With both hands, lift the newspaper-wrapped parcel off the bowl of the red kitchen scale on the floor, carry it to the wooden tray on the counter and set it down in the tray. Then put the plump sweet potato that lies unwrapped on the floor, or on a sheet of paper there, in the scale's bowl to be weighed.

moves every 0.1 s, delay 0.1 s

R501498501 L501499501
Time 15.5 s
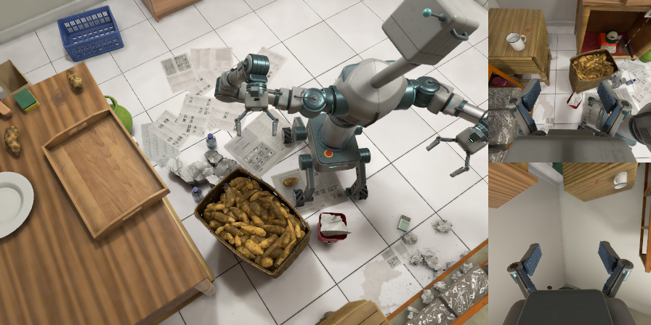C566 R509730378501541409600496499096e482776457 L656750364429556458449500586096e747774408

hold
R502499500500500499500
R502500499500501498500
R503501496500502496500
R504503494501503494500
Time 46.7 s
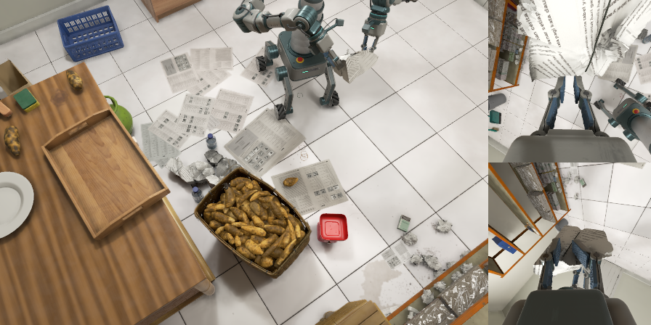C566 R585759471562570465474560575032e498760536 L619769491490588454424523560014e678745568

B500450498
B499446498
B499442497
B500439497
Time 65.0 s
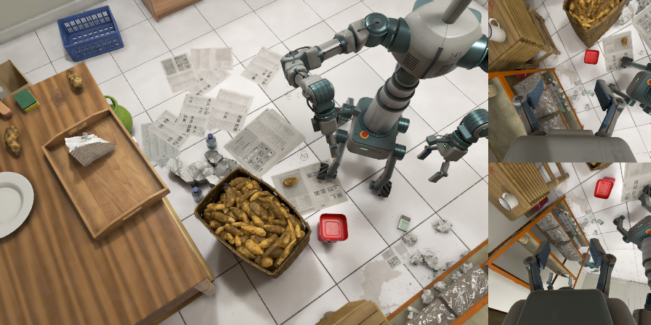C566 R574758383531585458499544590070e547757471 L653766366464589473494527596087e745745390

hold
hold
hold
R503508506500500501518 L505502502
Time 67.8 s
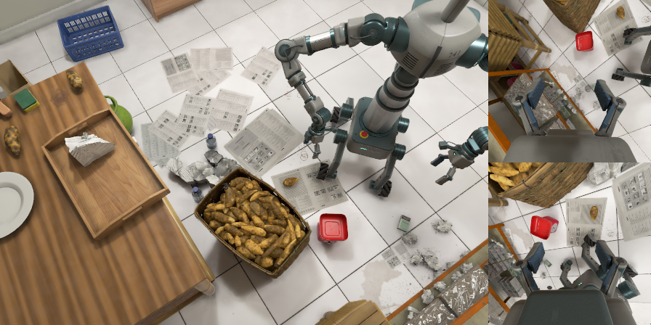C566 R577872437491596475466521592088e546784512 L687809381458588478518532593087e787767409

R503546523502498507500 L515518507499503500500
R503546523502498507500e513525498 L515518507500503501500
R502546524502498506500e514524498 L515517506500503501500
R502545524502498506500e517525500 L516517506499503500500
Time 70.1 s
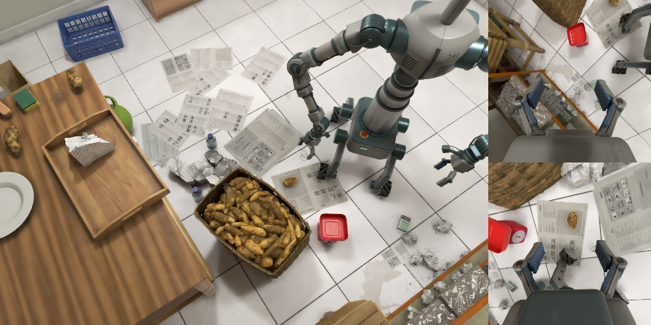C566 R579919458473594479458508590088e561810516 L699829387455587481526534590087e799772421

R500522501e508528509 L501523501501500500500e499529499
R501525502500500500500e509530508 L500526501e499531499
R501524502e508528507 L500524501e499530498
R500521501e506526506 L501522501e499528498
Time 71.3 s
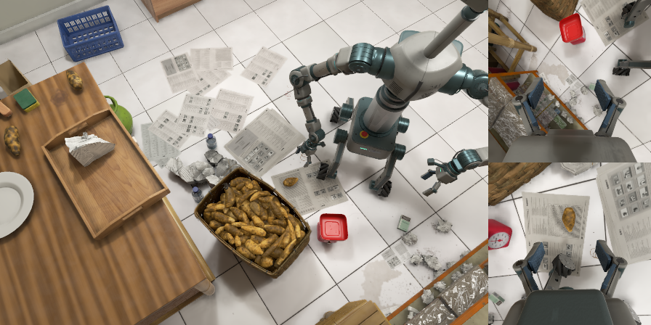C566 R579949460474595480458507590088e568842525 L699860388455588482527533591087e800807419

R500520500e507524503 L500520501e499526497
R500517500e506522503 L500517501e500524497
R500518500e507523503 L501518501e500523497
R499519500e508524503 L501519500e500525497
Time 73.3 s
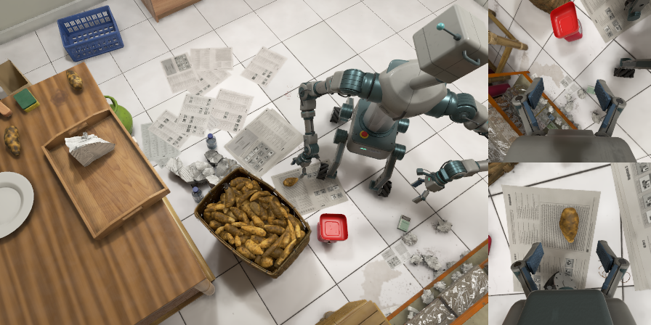C566 R576981455473594479457508590091e584876528 L699884388456588483527531591087e800839418

R490542490500499499500
R490538491
R491532493
R493525495
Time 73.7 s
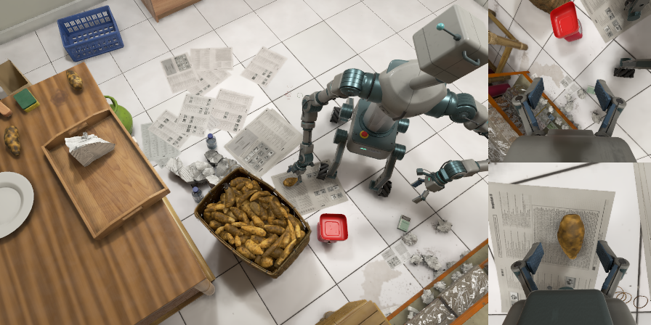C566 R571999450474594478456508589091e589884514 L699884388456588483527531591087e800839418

R495519496
R496515497
R497512498
R498506499
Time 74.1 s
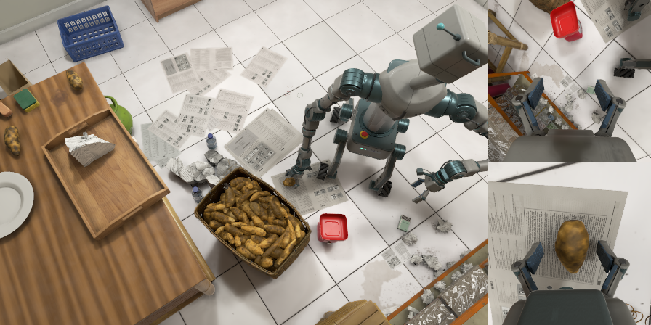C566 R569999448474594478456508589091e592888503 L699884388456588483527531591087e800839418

R500501500
R500499501
R500499501500500500460
R500499500500500500460
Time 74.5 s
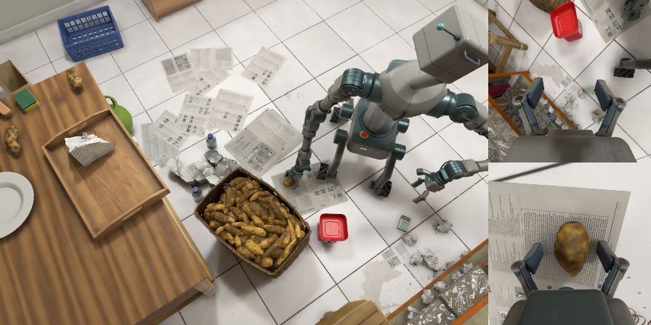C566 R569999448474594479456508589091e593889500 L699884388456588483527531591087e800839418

R500499500500500500460
R500498500500500500462
hold
hold
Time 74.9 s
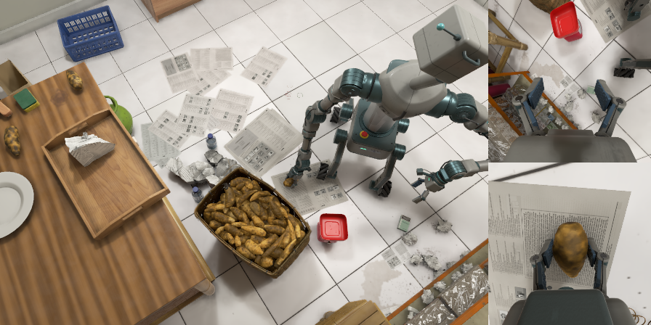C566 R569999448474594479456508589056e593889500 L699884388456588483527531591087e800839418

hold
hold
R500489500e492497509
R500479501e487493521
R501469501e485489528
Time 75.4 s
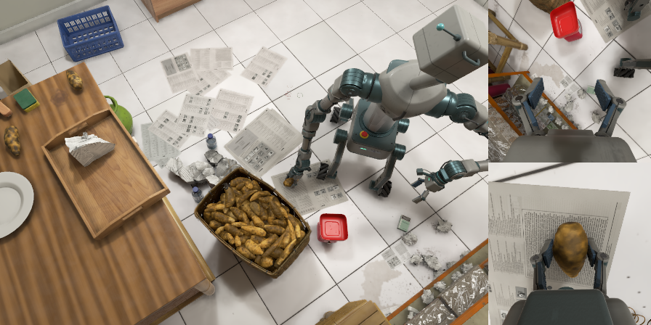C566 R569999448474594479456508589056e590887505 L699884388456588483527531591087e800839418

R502460499e484486530
R505454494500499500500e483485527
R508452490500498501500e483486521
R511454483500497501500
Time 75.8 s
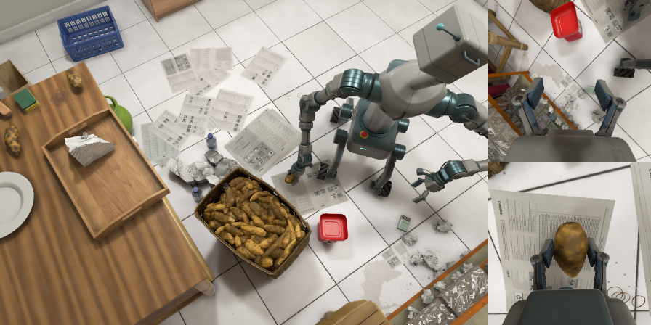C566 R570991447474594479455508589056e584882515 L699884388456588483527531591087e800839418

R514457476500496500500
R517459472501496500500
R518461470501495501500
R519463469501495501500
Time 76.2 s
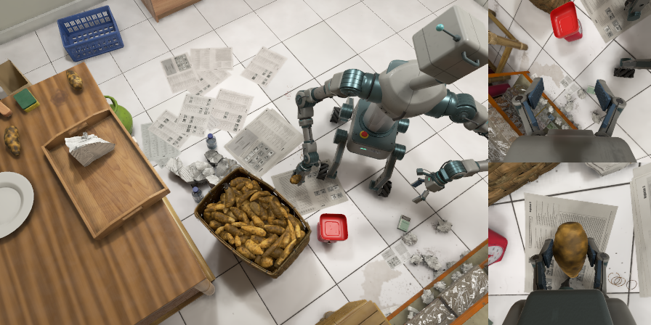C566 R576973438474594478451507587056e580879518 L699884388456588483527531591087e800839418

R520466467500495500500e498506480
R522472464500496500500e502509473
R523479461501496501500
R525488459501495501500
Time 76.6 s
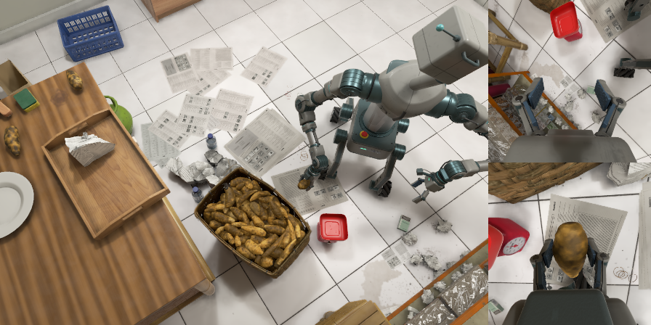C566 R585959424475594477445505583056e580881510 L699884388456588483527531591087e800839418

R527495459501495500500
R528499458500496500500
R527500457500496501500
R528500458500495501500
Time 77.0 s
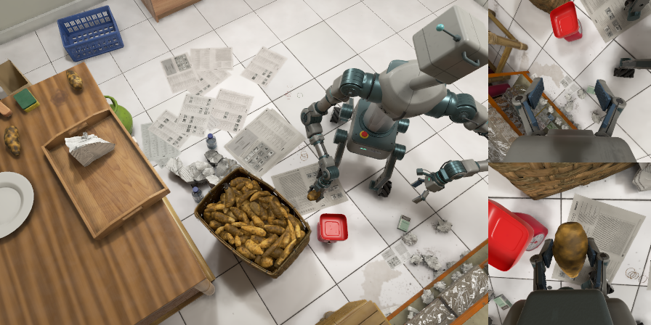C566 R598957404475594477439503579056e591889489 L699884388456588483527531591087e800839418

R528500458500495500500
R528500458500496500500e520500454
R528500458501496500500
R527500459501496500500
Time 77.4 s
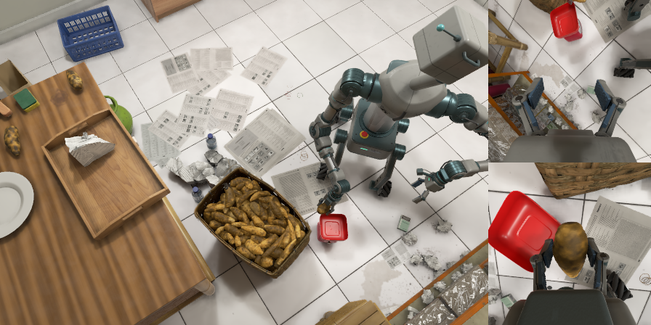C566 R609958387476594477434502575056e598890475 L699884388456588483527531591087e800839418

R526500461500496500500
R521499469500496500500
R514498479
R507498489
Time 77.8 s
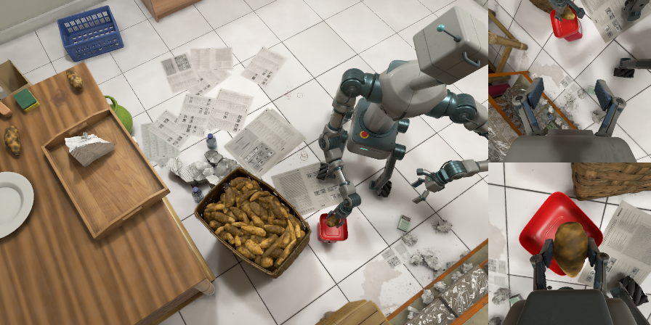C566 R621959370476594477429500571056e609886455 L699884388456588483527531591087e800839418

R502498497499499500500
hold
hold
hold
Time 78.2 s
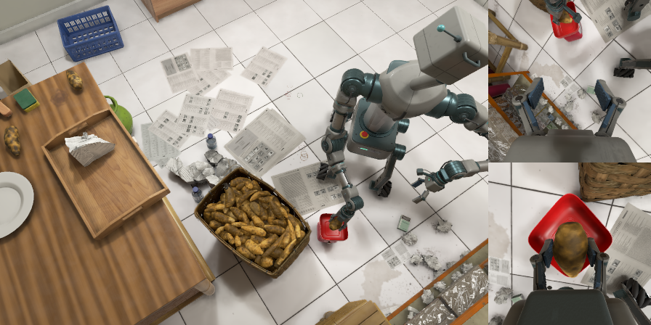C566 R622959368476594476429500570056e610886455 L699884388456588483527531591087e800839418

hold
hold
R499498501
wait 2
R500498501
hold
R500503500
R499511498
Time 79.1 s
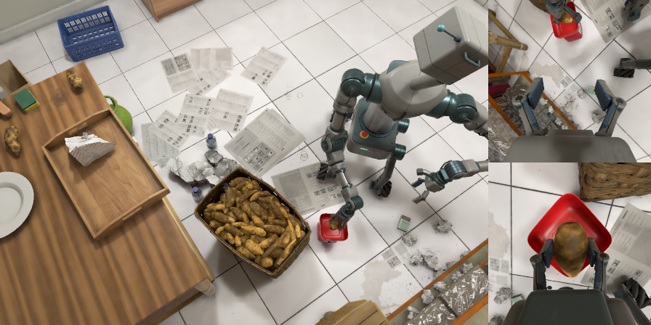C566 R622959368477594476429500570056e610886455 L699884388455588483527531591087e800839418

R498519497
R498525496
R499526497
R500521498500500499500
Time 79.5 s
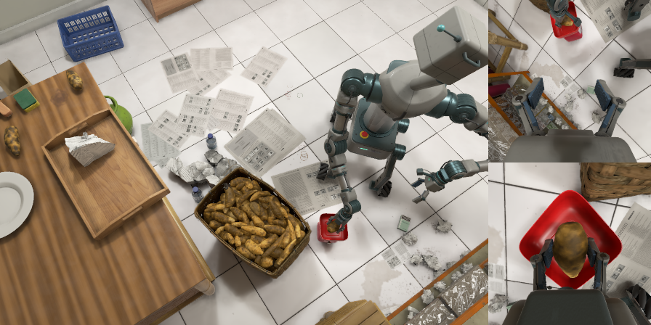C566 R621969366476594476429500570056e613884451 L699884388456588483527531591087e800839418

R500515500
R500510501
R501506501
hold
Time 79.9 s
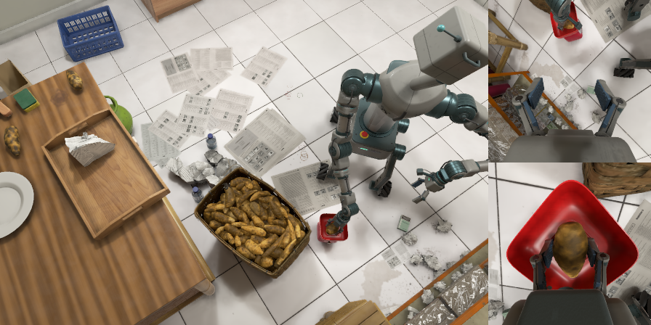C566 R621976366477594476429500570056e618881445 L699884388456588483527531591087e800839418

hold
hold
hold
R499499501500500500512
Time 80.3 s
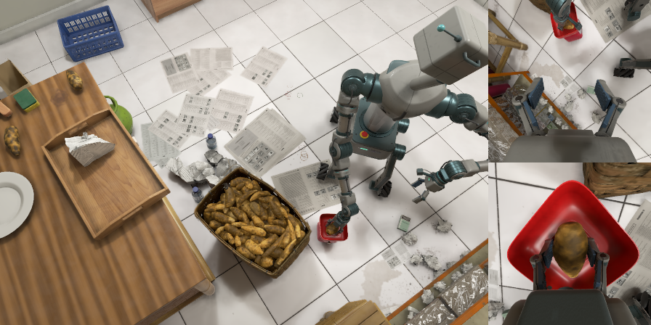C566 R621977366477594476429500570056e618880444 L699884388455588483527531591087e800839418

hold
hold
hold
R501495501
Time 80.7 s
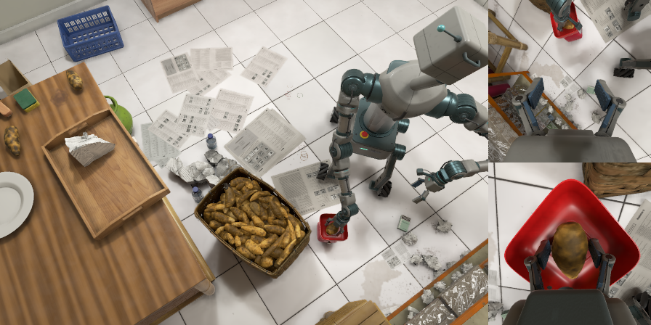C566 R621977366477594476429500570068e618880444 L699884388455588483527531591087e800839418

R501490502
R501484503
R502477504
R503471504e488507514
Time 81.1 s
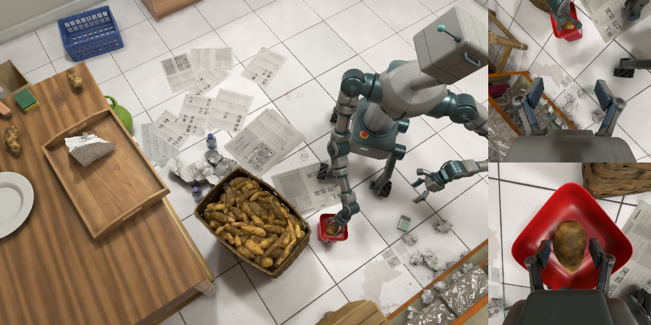C566 R622972366477594476429500570068e616882447 L699884388455588483527531591087e800839418

R503465505e487506513
R505461506e489505513
R505459506e491504511
R505462506e494502507
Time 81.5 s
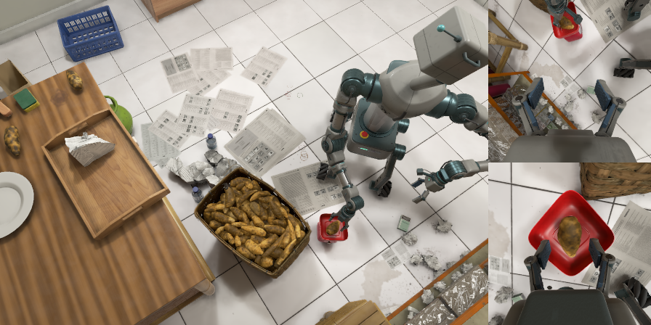C566 R624957369477594476429501570068e610886455 L699884388455588483527531591087e800839418

R503470504
R502479503
R501490502
hold
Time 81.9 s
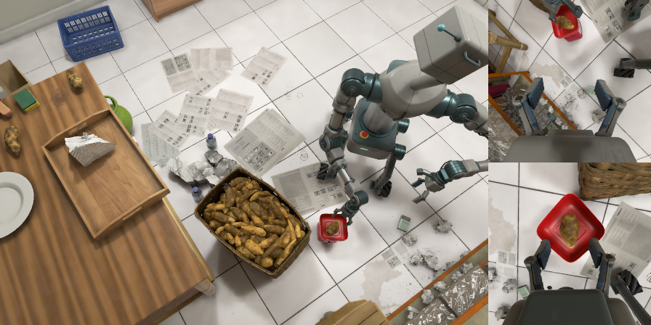C566 R625947370477594476429501570068e608887458 L699884388455588483527531591087e800839418

R500498500
hold
hold
hold
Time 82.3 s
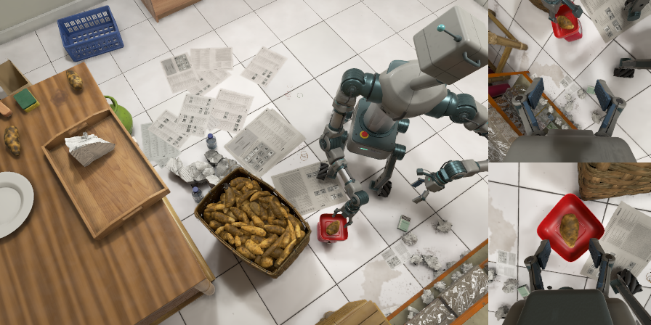C566 R625946370477594476429500570068e608887458 L699884388455588483527531591087e800839418

hold
hold
hold
hold
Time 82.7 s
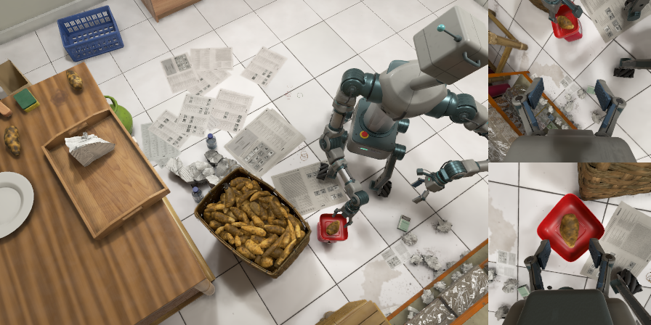C566 R625946370477594476429500570068e608887458 L699884388455588483527531591087e800839418

done
